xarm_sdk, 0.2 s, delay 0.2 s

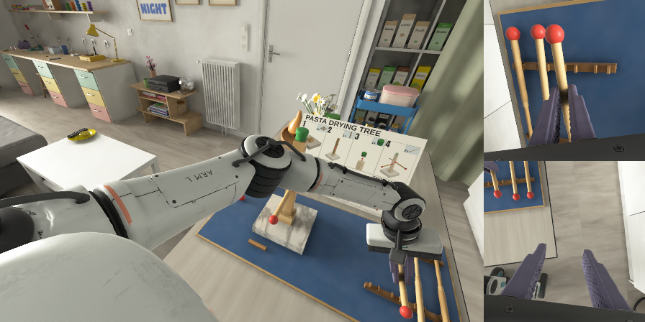R 393 -290 343, 24 0 -97, 0 -100 0, 54. L 604 -33 69, 15 -33 -93, -32 87 -36, 12. Base. Head 45 36. Camera 132 62 625, 57 57 -59, 71 -71 0
right.set_servo_cartesian([393.3, -289.8, 342.9, -179.9, -14.0, -0.1])
right.set_gripper_position(358)
left.set_servo_cartesian([604.2, -32.8, 69.4, -158.8, 1.4, -159.2])
left.set_gripper_position(78)
base.move(0.0, 0.0, 0.0)
head.move(45.1, 35.9)

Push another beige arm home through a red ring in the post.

right.set_servo_cartesian([393.2, -289.9, 343.0, -179.9, -14.0, -0.1])
left.set_servo_cartesian([619.6, -3.7, 135.1, -162.2, 0.4, -132.9])
left.set_gripper_position(0)
base.move(-0.1, 0.0, 0.0)
head.move(45.1, 36.0)
